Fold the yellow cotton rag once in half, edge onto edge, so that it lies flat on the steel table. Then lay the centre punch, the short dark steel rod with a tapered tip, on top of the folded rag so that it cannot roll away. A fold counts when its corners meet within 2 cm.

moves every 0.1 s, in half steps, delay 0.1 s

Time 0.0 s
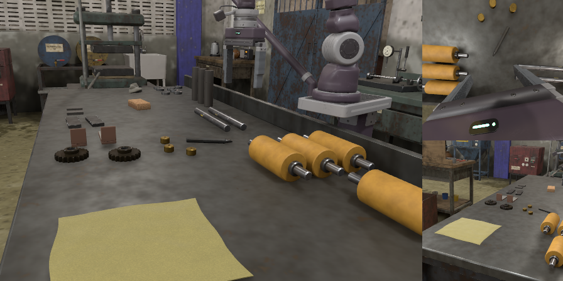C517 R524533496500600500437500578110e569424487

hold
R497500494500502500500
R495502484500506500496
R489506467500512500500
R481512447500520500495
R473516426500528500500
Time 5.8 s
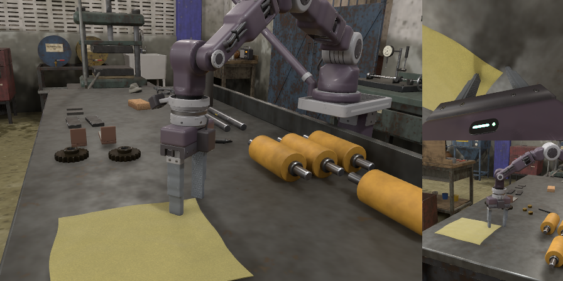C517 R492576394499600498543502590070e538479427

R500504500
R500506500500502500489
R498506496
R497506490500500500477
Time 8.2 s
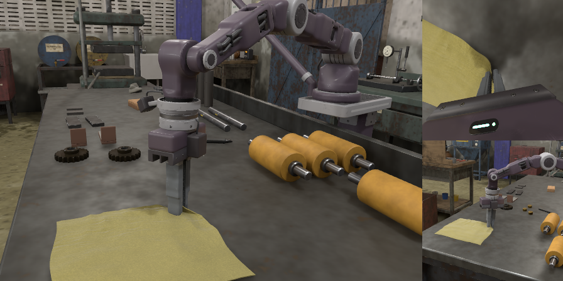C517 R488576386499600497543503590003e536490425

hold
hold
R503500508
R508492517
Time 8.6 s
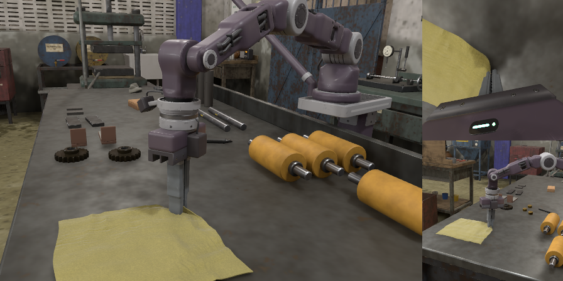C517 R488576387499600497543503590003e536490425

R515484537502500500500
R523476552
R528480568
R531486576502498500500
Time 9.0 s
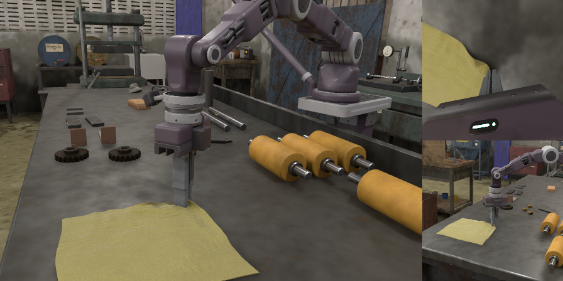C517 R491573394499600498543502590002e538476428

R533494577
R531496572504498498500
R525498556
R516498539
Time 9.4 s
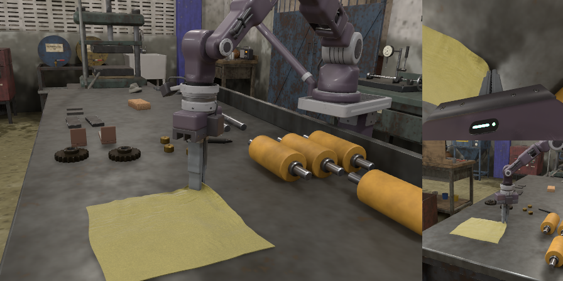C517 R497571407499600499542502591002e541466432

R508498521
hold
hold
hold
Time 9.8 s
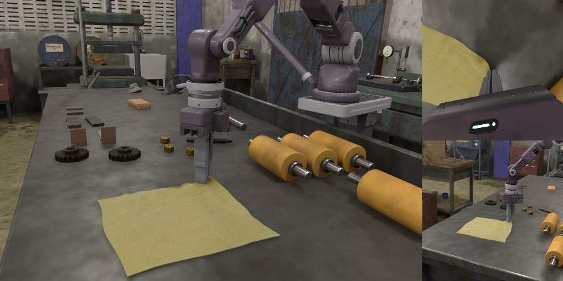C517 R499571411500600499542501591002e541464433

R502498498500494502500
R504494498498488504500
R506486497495478509500
R506482499493470511500
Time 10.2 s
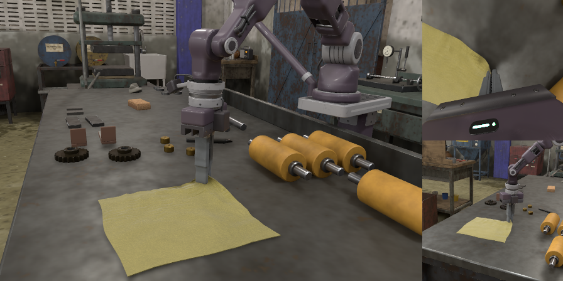C517 R499570411498600499537502593002e543462433

R508478497491464513500
R510478497493464513500
R510476497491464513500
R510476497491464513500
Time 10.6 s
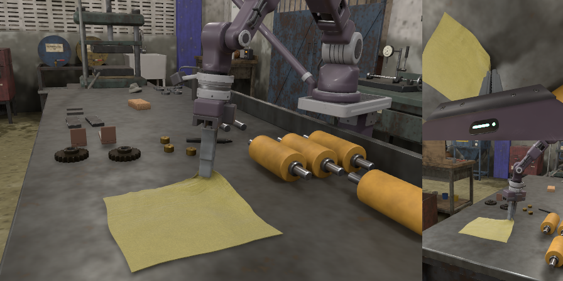C517 R501566410491599492516509598002e546455437

R508478499491462513500
R508478499493462513500
R508478499493464513500
R510476497493464513500
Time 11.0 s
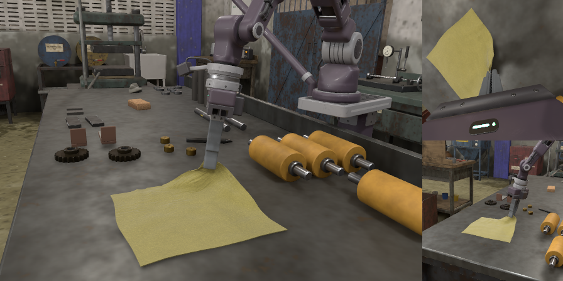C517 R502562410486598484490515598002e548449442

R509478491493464515500
R509478485498466518500
R509480469508474521500
R508482453516482525500
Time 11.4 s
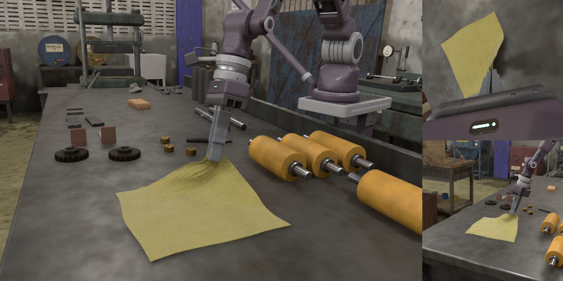C517 R504558408480595477467515593002e552446443

R505486439524492526500
R502490436527500528500
R502492430529504530500
R501494426527506530500
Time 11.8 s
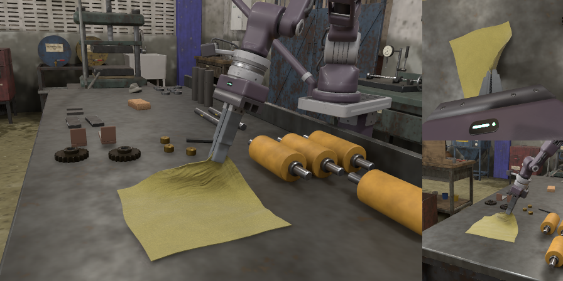C517 R505556397465593491462495592002e570453426

R505500419523502532500
R508504415521496534500
R523510416521492534500
R536514427523494532500
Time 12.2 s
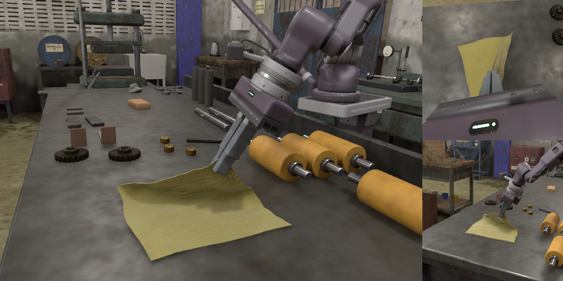C517 R506555382447585505465473590002e584470413

R549520441525494528500
R555520459524496524500
R546516476520498516500
R533512487513500509500
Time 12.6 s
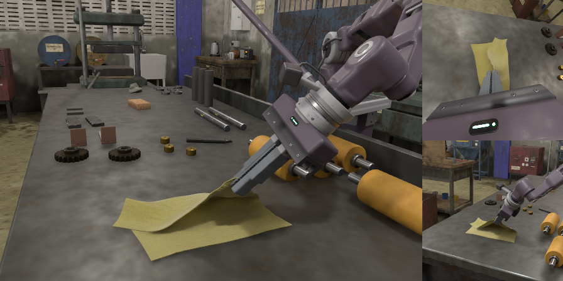C517 R515559372433573515469454583002e594485407

R516506495506500503500
hold
hold
hold
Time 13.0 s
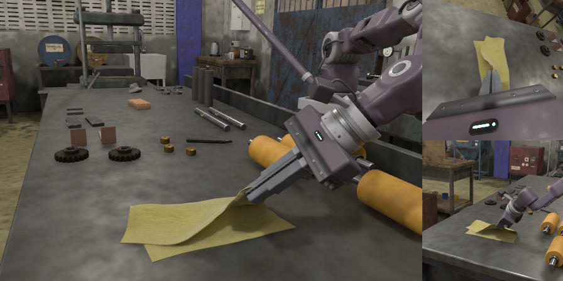C517 R518560371431570518470449581002e596488407

hold
hold
hold
hold
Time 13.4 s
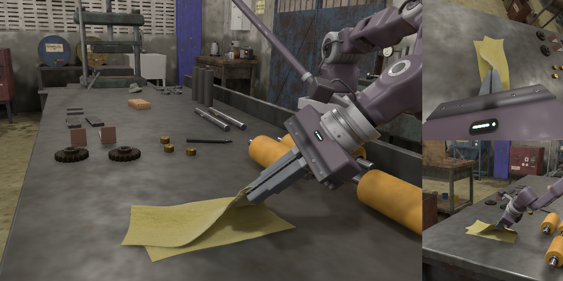C517 R518560371431570518470450581002e595488407

R502504498498496498500
R505508493495490492500e497476506
R511514487493482487500e489458511
R514518483492476481500
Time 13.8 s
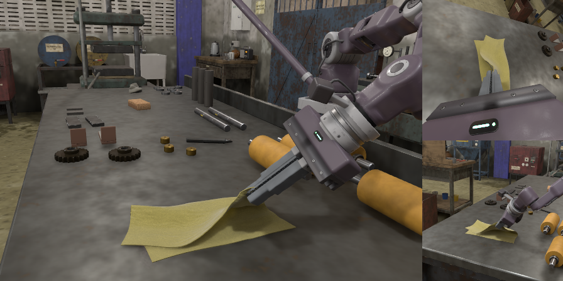C517 R518561370432572515466452581002e595484408

R516522480490472477500
R518522480490472475500
R518522480488472473500
R518520480488472473500
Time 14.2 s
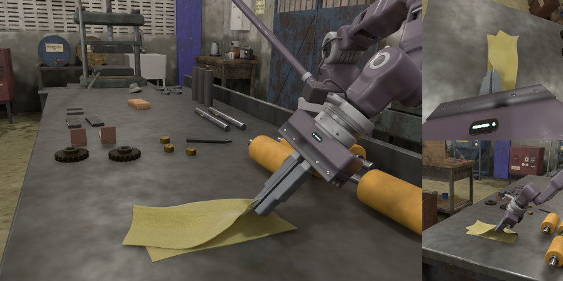C517 R521565367442582499446463576002e591475410

R516520480488472475500
R516520482490474477500
R513516485492478481500
R509510489495484486500
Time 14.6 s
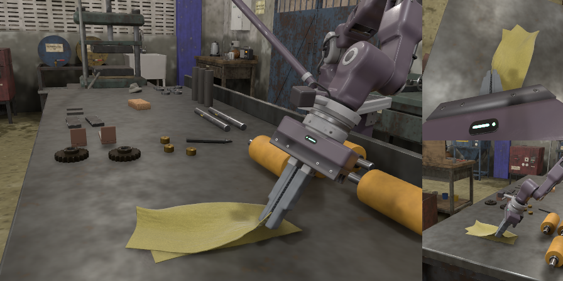C517 R525568363457589484429478567002e583470413

R505506493
R502502498498496496500
R500500500
hold
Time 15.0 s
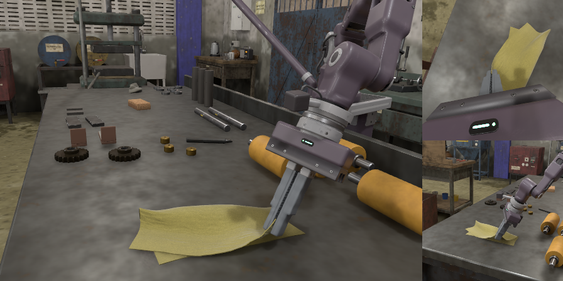C517 R525569362463591480424483563002e580468414

hold
hold
R502502504506500503500
R505502508513498507500
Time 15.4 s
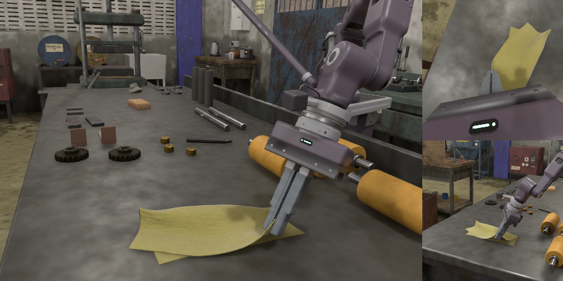C517 R525569362463591480424483563002e580469414

R507504515521496512500
R510504521528494518500
R514506525532494521500
R514504525534494523500
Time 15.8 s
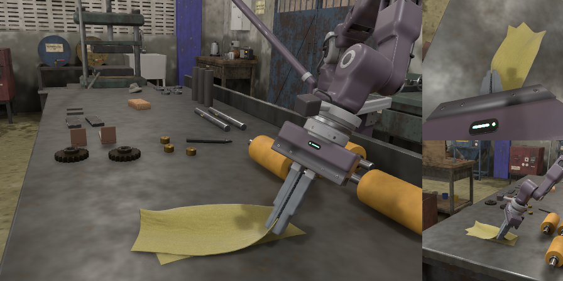C517 R527570365456589491425468557002e586473411

R514506527536494523500
R514506527536494523500
R514504525534494521500
R514504525534492521500e525544488
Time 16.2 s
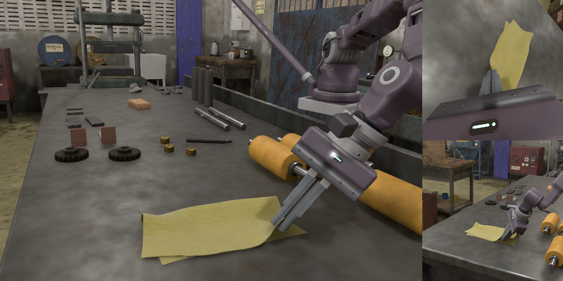C517 R530571370443582509429446545002e593481408

R514504525534492521500e515542489
R512506525534494521500e509542489
R510504521528496518500e505538491
R507504513519496512500e501528494
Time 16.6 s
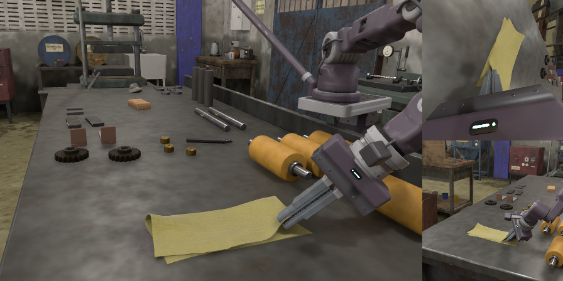C517 R532572375432570523436429528002e596488407

R503502508
R500502504504500502500
hold
R500500500
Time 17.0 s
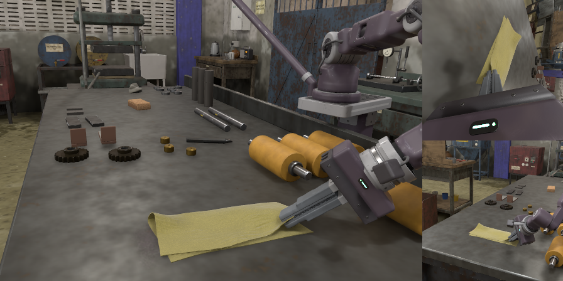C517 R533572376429566526438424522002e596490406

hold
R500498500500500500528
R496496500
R490490503e490486503
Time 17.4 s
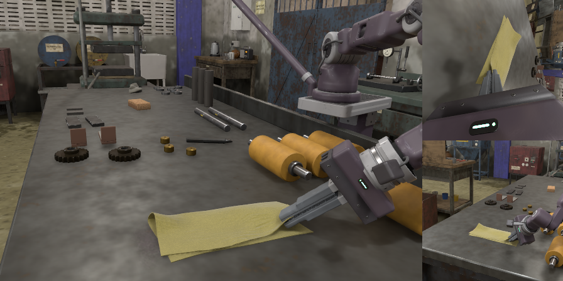C517 R533572376429566526438424522002e595490406

R488486505e484482503
R488486505e482480504
R494492503
R500496500
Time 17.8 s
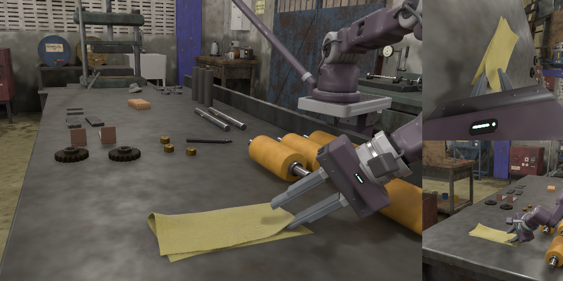C517 R531570377429566526438424522030e593487407

R512498495500502498500
R523500490498504496500
R537500483497506494500
R546500480495508492500
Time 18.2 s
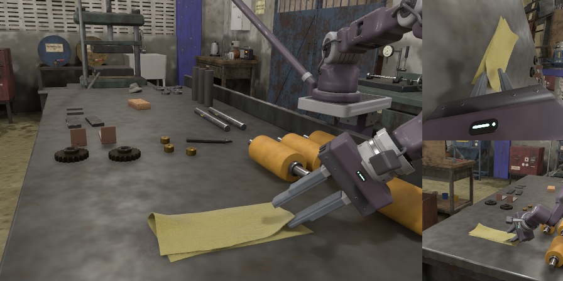C517 R533569376431567527438426524030e593487407

R546490478493512489500
R541476482487514485500
R521456490480518484500
R502442500474520482505
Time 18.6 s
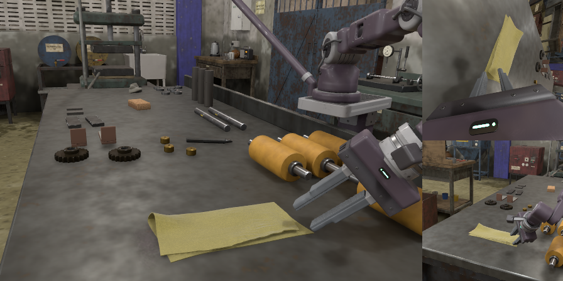C517 R542567372438573528434432533030e593484407

R489436507472520480500
R485440511472520478509
R481446514472520478500
R479448516472522480505
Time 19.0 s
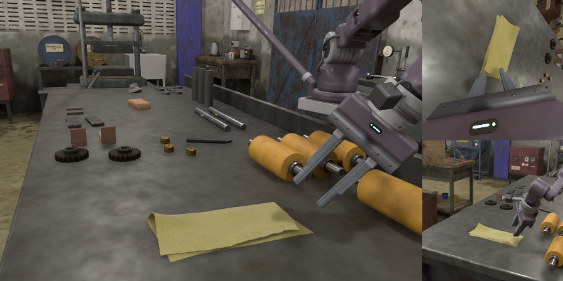C517 R540555373451585521432448552039e586467414

R481448516472522480500
R483452516474520482500
R485462511478516484500
R489472509485510489500
